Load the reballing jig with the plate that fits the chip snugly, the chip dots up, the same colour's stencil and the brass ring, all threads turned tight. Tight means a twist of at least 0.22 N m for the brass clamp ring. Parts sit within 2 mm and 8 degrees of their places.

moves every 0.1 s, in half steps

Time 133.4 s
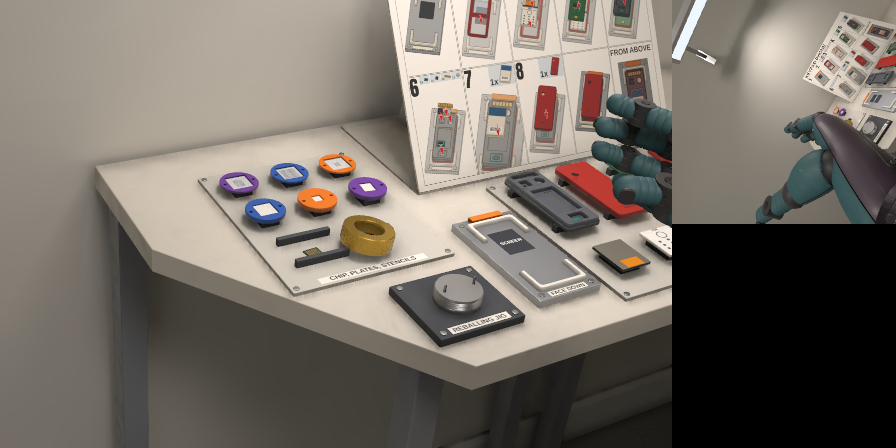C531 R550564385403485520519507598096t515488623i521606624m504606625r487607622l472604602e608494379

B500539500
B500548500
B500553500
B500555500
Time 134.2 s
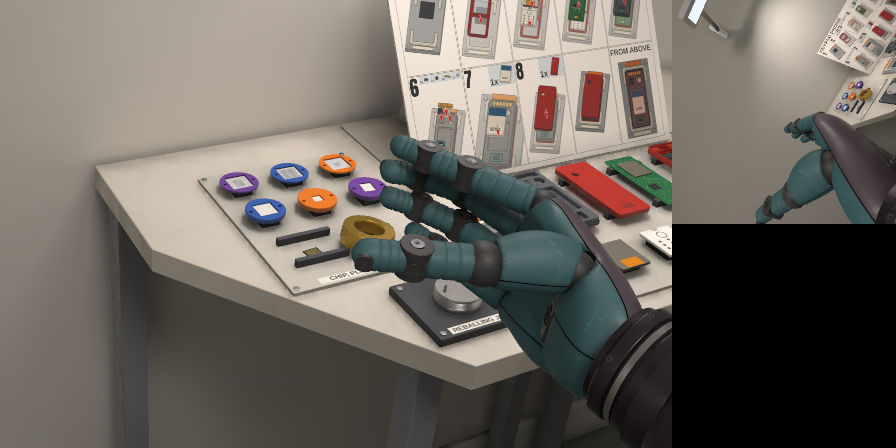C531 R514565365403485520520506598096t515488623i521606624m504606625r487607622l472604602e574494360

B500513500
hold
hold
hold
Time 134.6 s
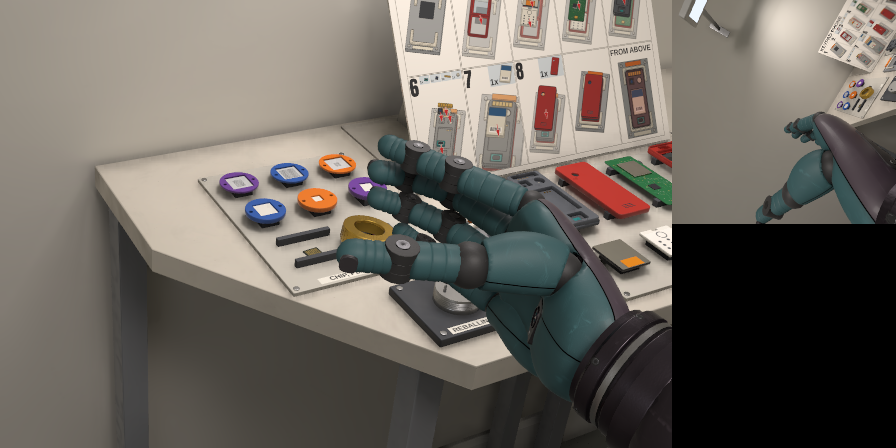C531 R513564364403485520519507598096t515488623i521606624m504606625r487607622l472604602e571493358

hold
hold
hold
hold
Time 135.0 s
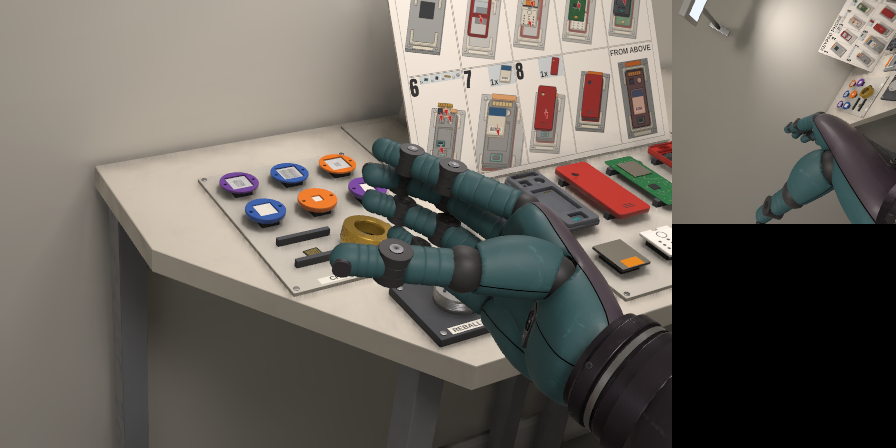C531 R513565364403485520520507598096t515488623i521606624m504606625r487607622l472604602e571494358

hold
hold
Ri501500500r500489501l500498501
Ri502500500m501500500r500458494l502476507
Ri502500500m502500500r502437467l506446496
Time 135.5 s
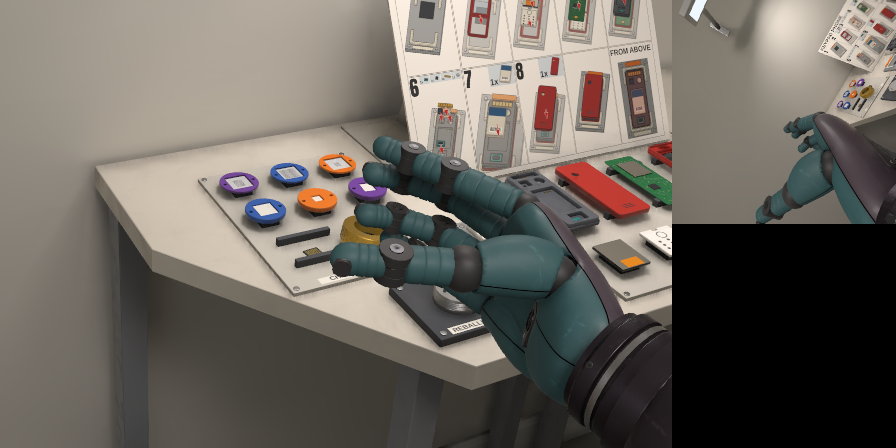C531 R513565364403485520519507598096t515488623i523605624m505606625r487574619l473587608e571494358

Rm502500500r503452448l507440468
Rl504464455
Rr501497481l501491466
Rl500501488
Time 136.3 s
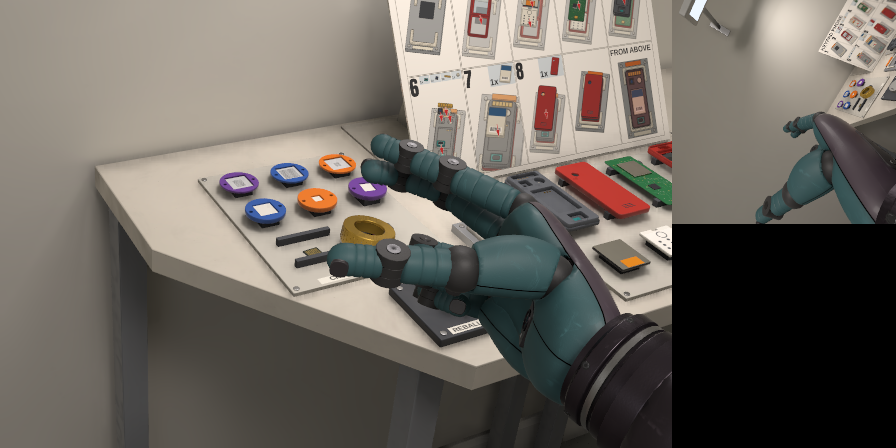C531 R512565364403485520519506598096t515488623i523606624m506606625r490540566l479539560e570494358

R474506526503500493500
R462508538505500490500e477504524
R451512550509502488500e469506533
R440518563511502484500e463508539
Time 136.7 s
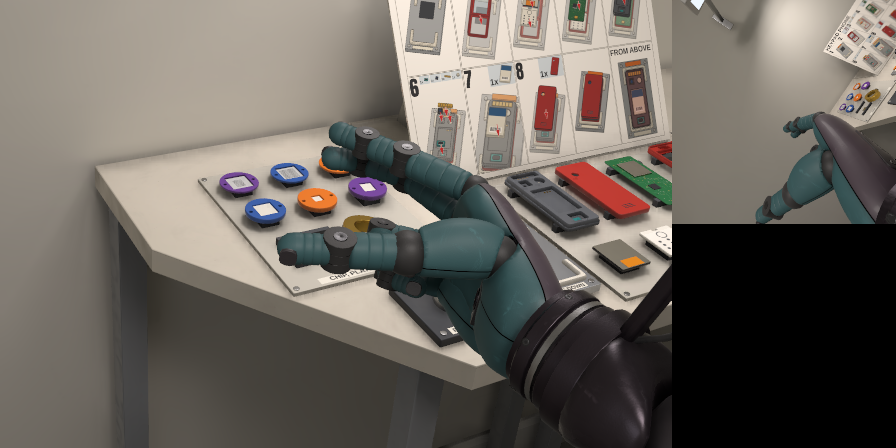C531 R505567370403490520520501598096t515488623i523606624m506606625r490540566l478539560e567494361

R433522577512502481500e461508548
R427524590514500477500e459508556
R425528606516500473500e457508567
R424532620519500470500e458510576
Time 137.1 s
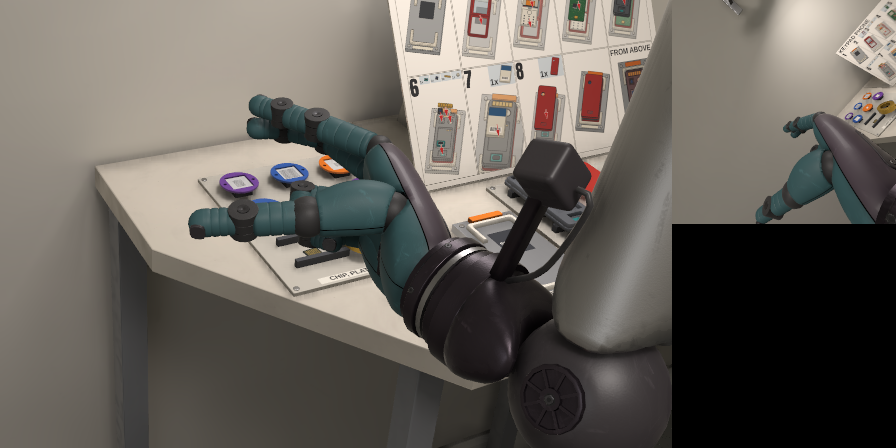C531 R493572385402501521520490597096t515488623i523606624m506606625r490540566l478539560e561496370

R426536635521500466500e459510585
R434538647523500462500e463512592
R442542661526500458500e466512601
R456548671526500455500e473512608
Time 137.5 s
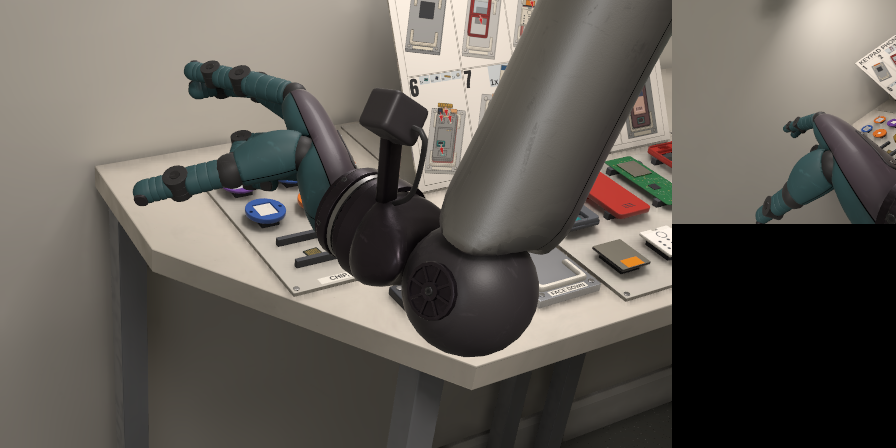C531 R481579410404520522517473595096t515488623i523606624m506606625r490540566l478539560e554497385

R471552681527498453500e481514613
R489556686527498448500e490512617
R507560689526498446500e500512620
R526564689524498445500e508514622
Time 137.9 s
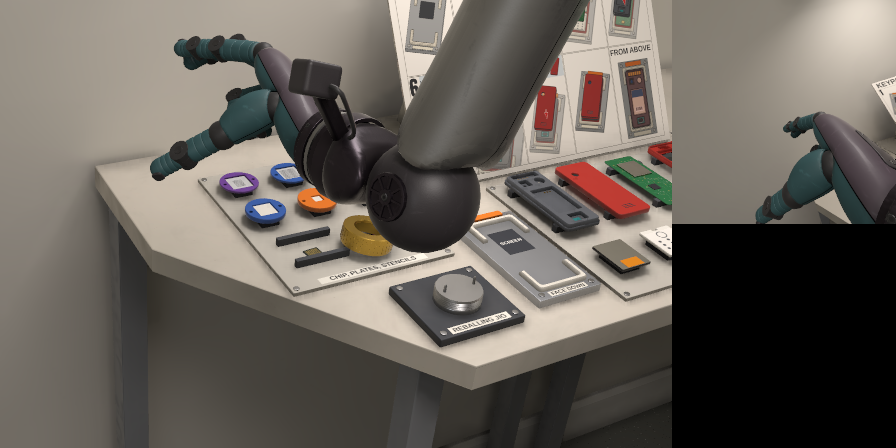C531 R479590441413543526505456590096t515488623i523606624m506606625r490540566l478539560e552499404

R544566685524496445500e516514620
R562566678523496443500e525514616
R579566668522496444500e534512611
R590568656517496444500e539512605
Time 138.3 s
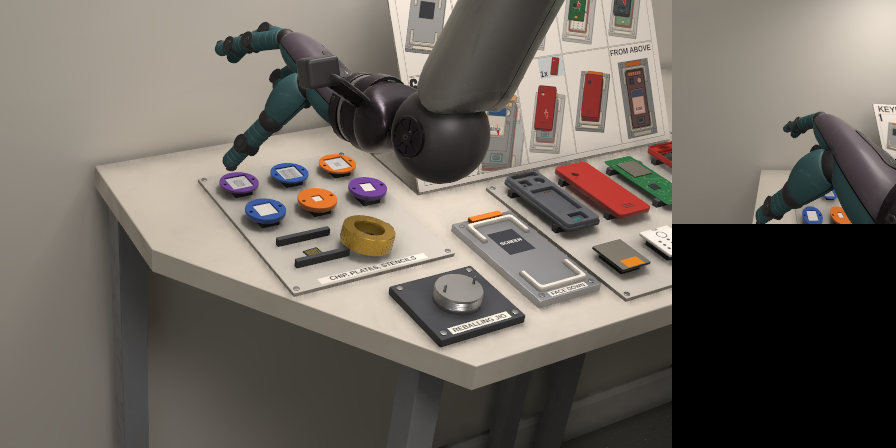C531 R489602470430564531487446583096t515488623i523606624m506606625r490540566l478539560e555502423

R601566644516494446500e544512597
R606562629513494449500e549510590
R611558614511494453500e551510582
R610554597509496457500e549510571
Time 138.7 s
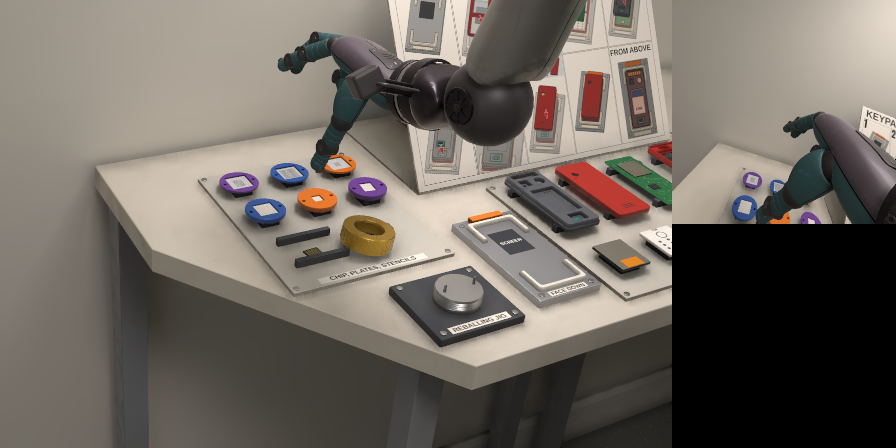C531 R507613492450579535468446578096t515488623i523606624m506606625r490540566l478539560e563504439

R606548583508496460500e547508560
R596542567506496464500e543508551
R584534556504496469500e540506541
R570528541502496477500e533504534
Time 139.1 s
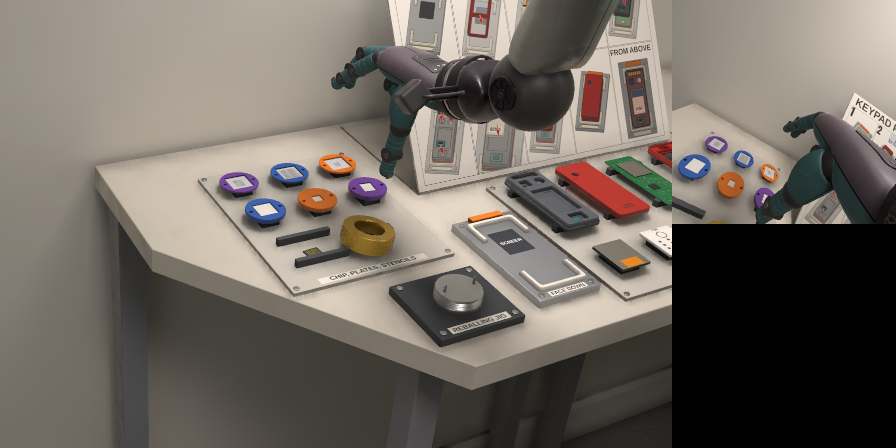C531 R523621503466587536456451576096t515488623i523606624m506606625r490540566l478539560e570505448

R554520530501496483500e525504525
R538512519e517502516
Re508502509
R511502503501500497500
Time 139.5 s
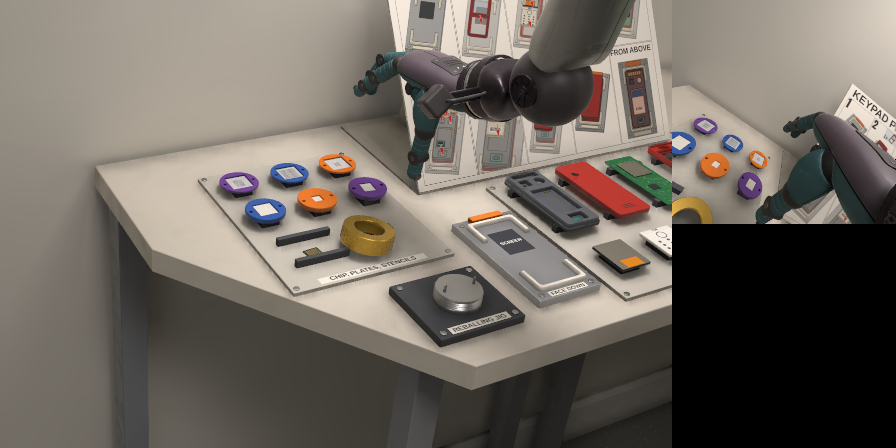C531 R529623507471589536452454575096t515488623i523606624m506606625r490540566l478539560e574505451

hold
hold
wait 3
R503496498
hold
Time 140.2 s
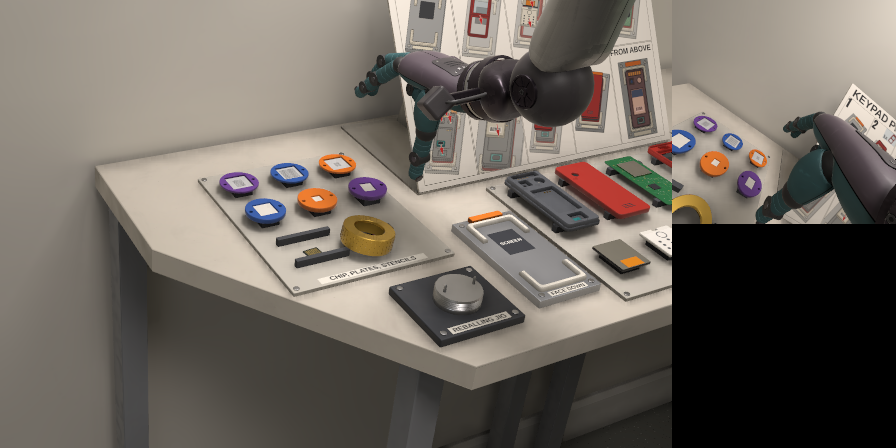C531 R529623506472589536452454575096t515488623i523606624m506606625r490540566l478539560e573505451

R504496500
R504498500
hold
hold
R497508507495500496500t500503501i500496501m500496500
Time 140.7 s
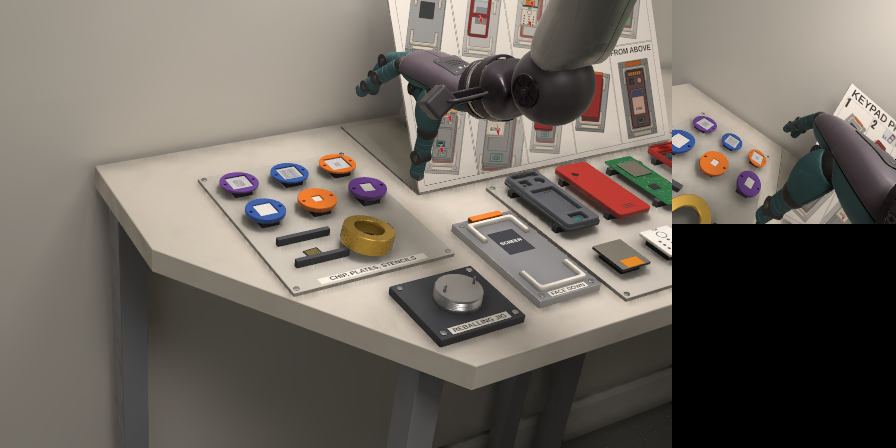C531 R529623506472589536452454575096t515488623i523606624m506606625r490540566l478539560e574505451

R491516512488500491500t500512501i500485501m500488500
R486524518482500486500m500488500
R486528518478500483500t500512500i501489500m500488500
R486532518476500480500t500511500i501490500m500488500
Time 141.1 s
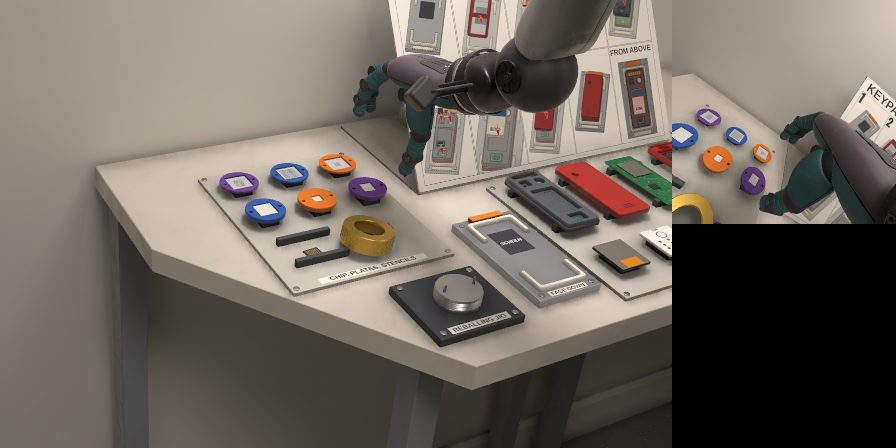C531 R527627509478593528449464578076t515501624i523590625m506593625r490540566l478539560e573506451

R487534517476500480500t500507500i500495500m500489500
R490536514476498480500t500506500i500496500m500495500
R491538512474498481500t500504500i500498500m500497500
R492538510474500481500t500504500i500498500
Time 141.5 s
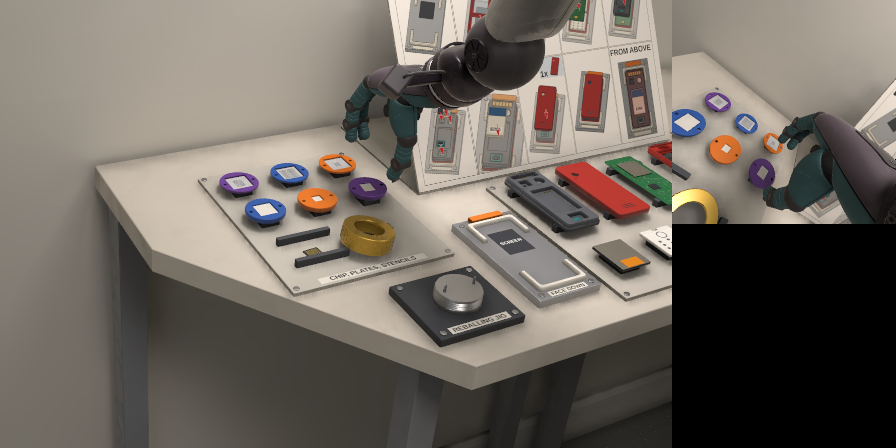C531 R525633511489598515445482582059t515510624i524583626m506583625r490540566l478539560e572508452

R495538508476500480500t500512499i499494499m500493499r500500498l500500498
R496534505482500486500t500503500i500498500m500498500r499500500l501500500
R499530503486500490500t500498500i500501500m500501500r500500501
R501520502r500500501l500500501
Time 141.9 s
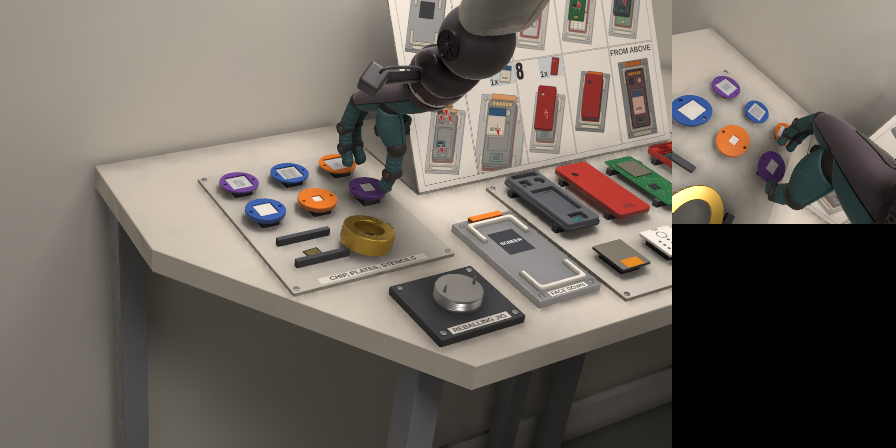C531 R525640512498600502444497583050t515515624i524580625m506580625r490540566l479539559e569512453

Rm500502500
hold
hold
hold
R502508499
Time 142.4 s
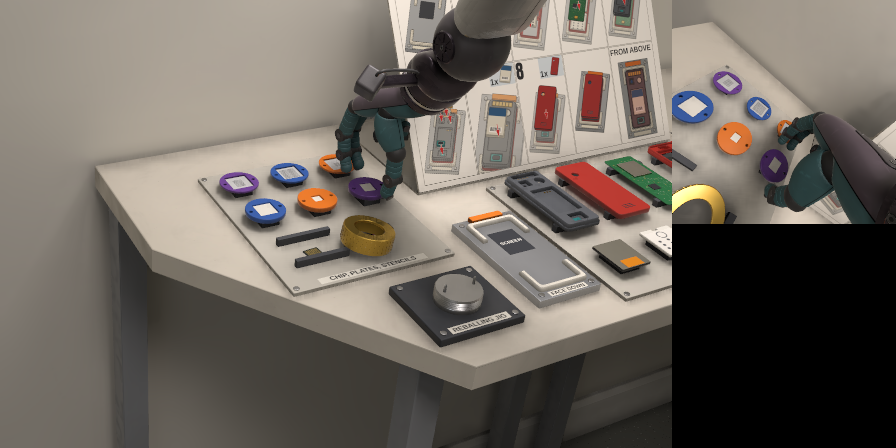C531 R525641512499600501444499583055t515512624i524582625m506582625r490540566l478539560e568513454

R500516500
R500520500
R500516500
R502510499
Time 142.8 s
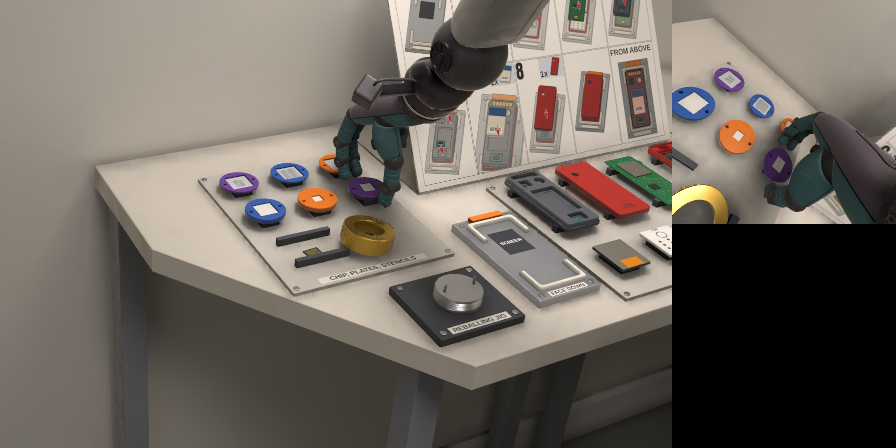C531 R524644512499600501444499583055t515512624i524582625m506582625r490540566l478539560e567515455

hold
hold
hold
Rt500506500i500495500m500495500
hold
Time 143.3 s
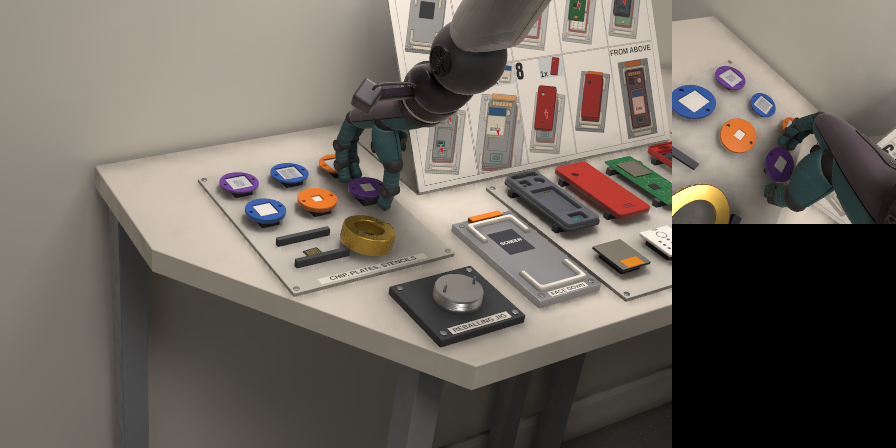C531 R524645512499600501444499583052t515513624i524580625m506580625r490540566l478539560e567516455

Ri500495500m500495500
Rt500504500i500495500m500495500
Rt500504500i500495500m500496500
Rt500501500i500499500m501500500
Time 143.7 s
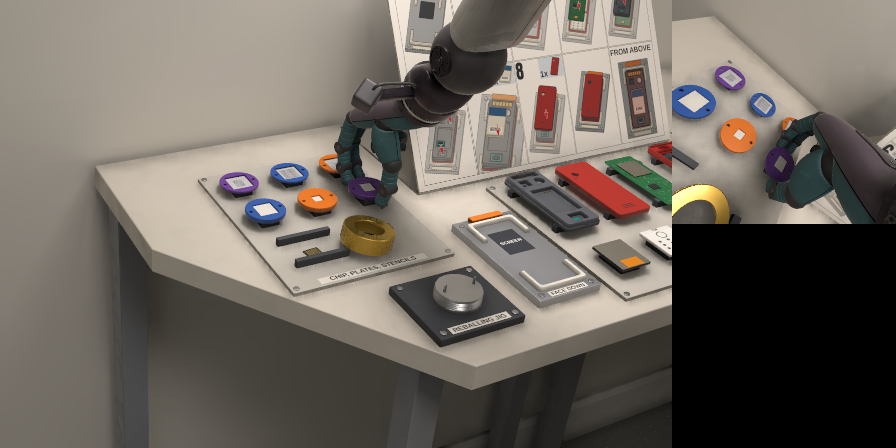C531 R524645512499600501444499583042t515518624i524574625m506575625r490540566l478539560e567516455

Rt500505499i500499499m500499499r500500499l500500499
Rt501510499i500497500m500497499r500500497l501500497
R503496498503500501500i499496500m500495499
R506482491508498505500t501510499i499494500m500494499r500500497l501501497
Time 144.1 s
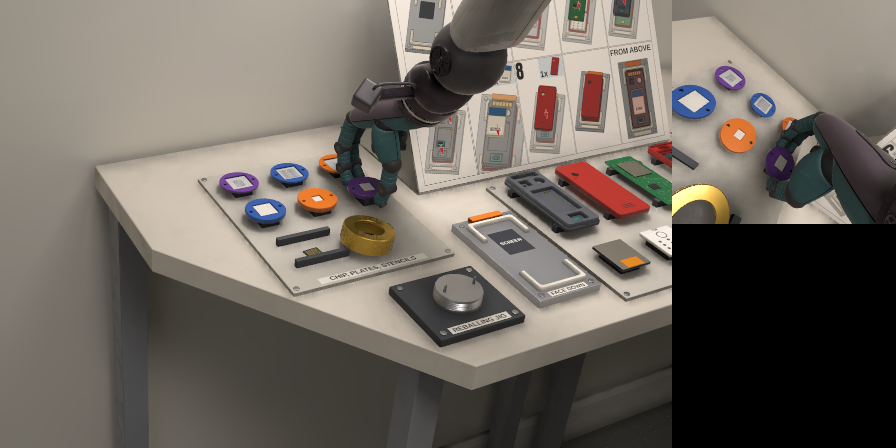C531 R524645512499600501444498583041t515519624i524575626m506575625r490540564l479539557e567516455

R511466484514498510500i499493499m500493499r500500497
R518456468523498518500r500500497l500500498
R525454454530498526500r500500497l500500498
R530460442535496530500
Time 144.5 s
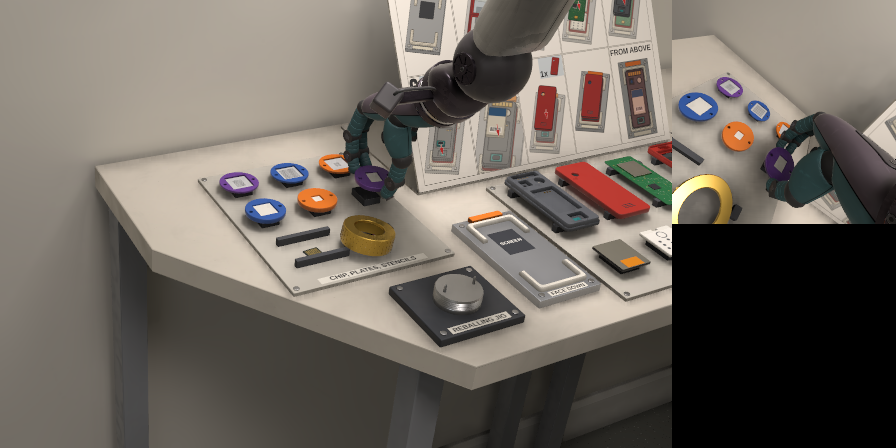C531 R526639508491599513444484582040t515519625i524574626m506574625r490540560l479540555e570511453

R533466432536496532500t500511498i500495499r500501497l500501498
R537472423531494528500
R541474411525494522500
R546478396515492512500m500495499r500501499l500501498
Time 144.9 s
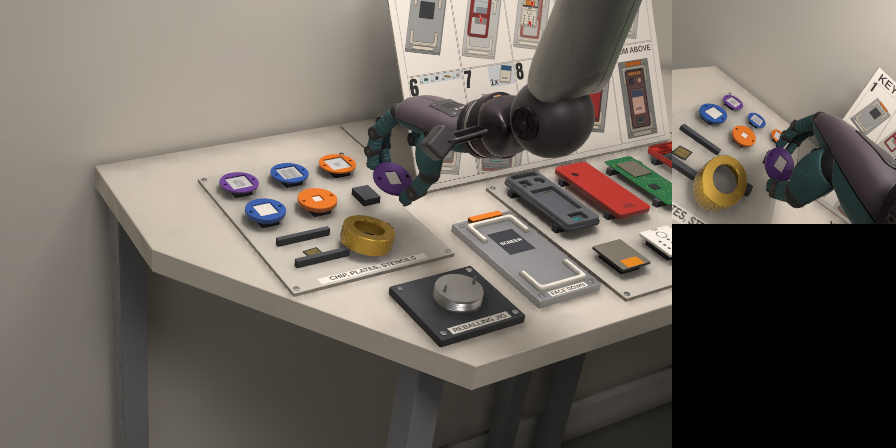C531 R531633497475592530446461575040t515519625i524573625m506574625r490541558l478541553e571510453

R552482383503492505500
R551488386492492495500
R547494398484494489500t501511498r499501499
R538500413476494480500
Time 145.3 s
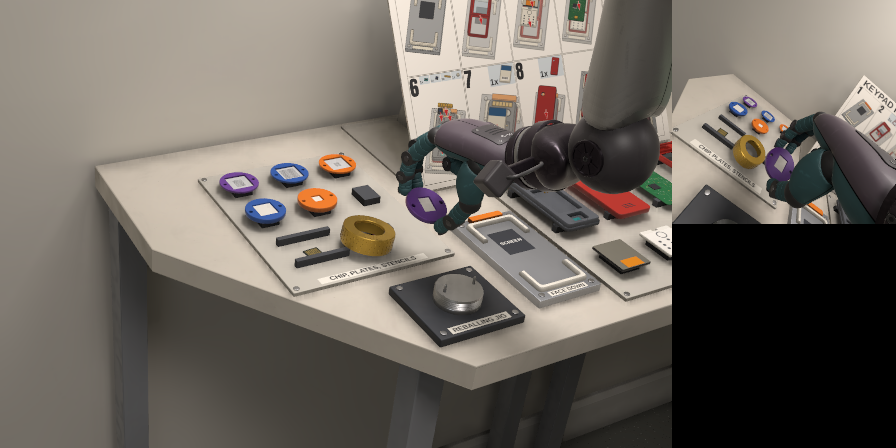C531 R539631479474592528443462573040t515519624i524573625m506574626r490542557l478542551e571507451

R532506423469494472500
R529512433464494468500
R527520438464494468500
R522526451470496474500
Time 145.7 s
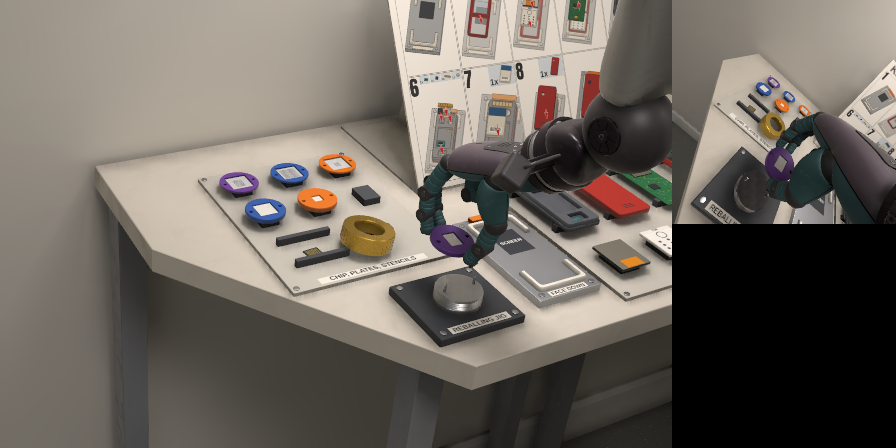C531 R544633466489599510437485576040t515519624i524574625m506574626r490542556l478542551e573499444

R515530467477496479500
R508522483
hold
hold
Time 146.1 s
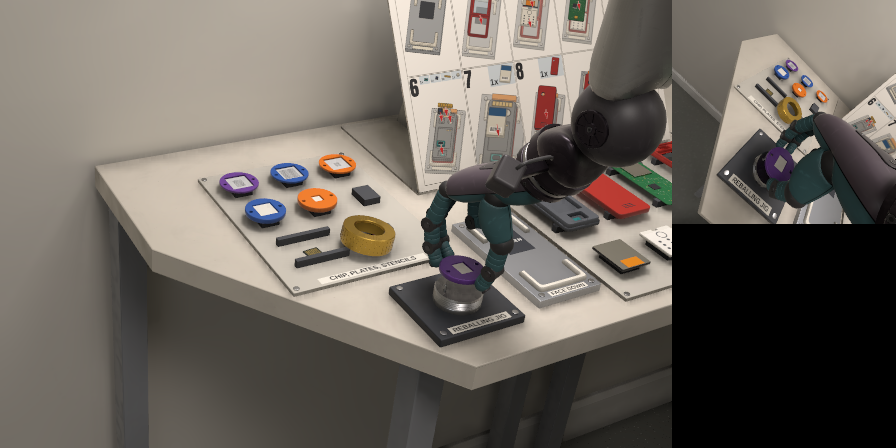C531 R546637461498600500435499576040t515519624i524574625m506574626r490542556l478542551e573499443

R503500498
hold
hold
R502506499502504499500t502511498i499495499r500501500
R501514497503506498500
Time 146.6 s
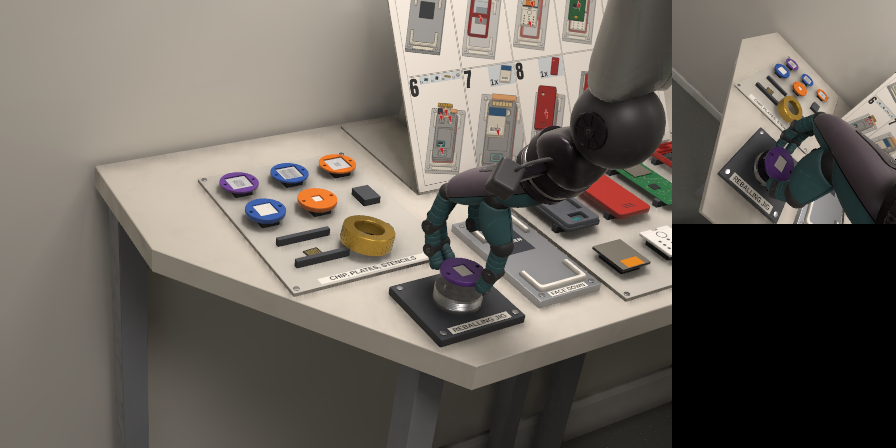C531 R546638461498600500435499576040t516519624i524574625m506574626r490543556l478542551e572499443

R501518497
R501518497
R502514499
R503510501502500499500
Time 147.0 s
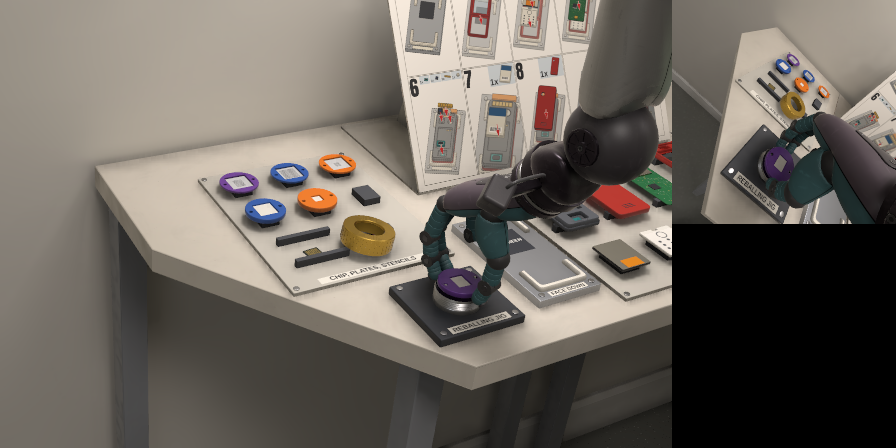C531 R546641461499600501437499577040t516519624i524574625m506574626r490543556l478542551e569502444

R503506501
R502502499
hold
hold
Rt500508499i499496500m500496499
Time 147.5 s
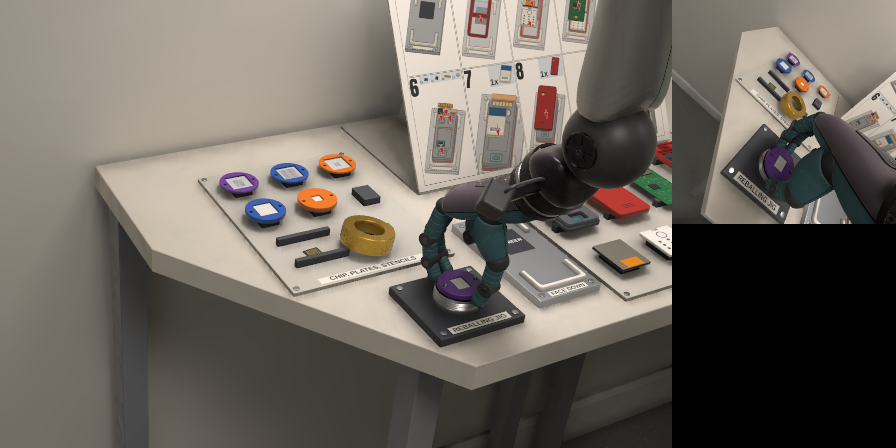C531 R546642461500600502437498577040t516519624i524574625m506574626r490543556l478542551e568503444

Rt500503500i500499500m500499500
Rt500499500i500501500m500501500
Rt500497500i500503500m500503500
Rt500495500i500505500m500505500
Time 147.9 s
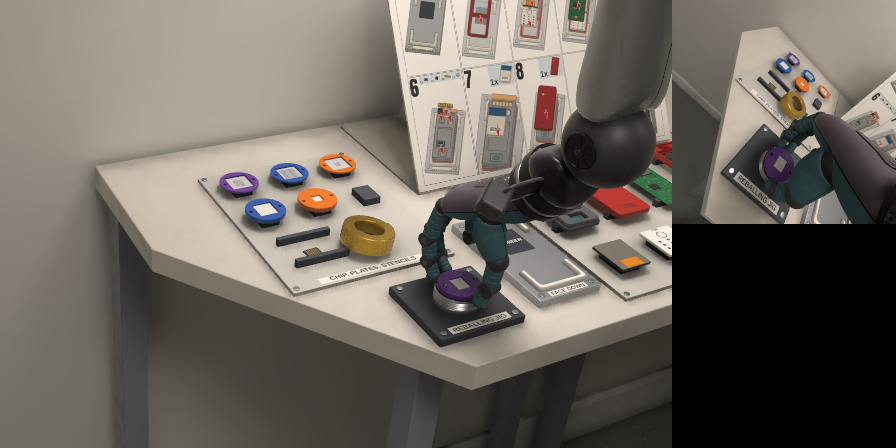C531 R546642461500600502437499577044t516517624i524575626m506576626r490543556l478542551e568503444

Rt500492500i500508500m500508500r500498503l500498504
Rt499495500r500497504l500499503
Ri500503500m500503500r500498507l501498505
R503496501l500500503
